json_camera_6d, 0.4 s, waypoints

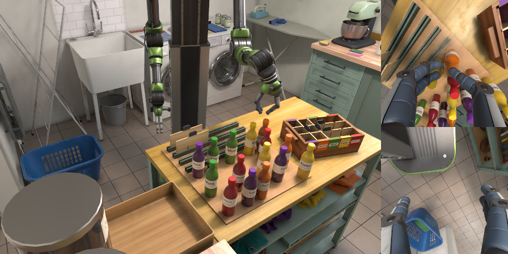R -203 -9 1861, 0 88 48, 15 48 -87, 126, tips 0 -75 146, 12 74 147, -12 74 147. L 330 -74 1292, -10 80 59, 94 27 -22, 14, tips 0 16 145, 12 -15 147, -12 -15 147. Base. Camera 1731, 1 -83 -56
{"right": {"position": [-0.203, -0.009, 1.861], "rotation": [0.989, -0.069, 0.133, 0.150, 0.476, -0.867], "gripper": 0.126, "thumb": [0.000, -0.075, 0.146], "index": [0.012, 0.074, 0.147], "middle": [-0.012, 0.074, 0.147]}, "left": {"position": [0.330, -0.074, 1.292], "rotation": [0.335, -0.528, 0.780, 0.937, 0.275, -0.216], "gripper": 0.014, "thumb": [0.000, 0.016, 0.145], "index": [0.012, -0.015, 0.147], "middle": [-0.012, -0.015, 0.147]}, "base": [0.000, 0.000, 0.000]}

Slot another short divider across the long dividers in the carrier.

{"right": {"position": [-0.203, -0.009, 1.861], "rotation": [0.989, -0.069, 0.133, 0.150, 0.476, -0.867], "gripper": 0.126, "thumb": [0.000, -0.075, 0.146], "index": [0.012, 0.074, 0.147], "middle": [-0.012, 0.074, 0.147]}, "left": {"position": [0.155, -0.063, 1.274], "rotation": [0.645, -0.421, 0.638, 0.759, 0.442, -0.477], "gripper": 0.014, "thumb": [0.000, 0.015, 0.145], "index": [0.012, -0.015, 0.147], "middle": [-0.012, -0.015, 0.147]}, "base": [0.000, 0.000, 0.000]}
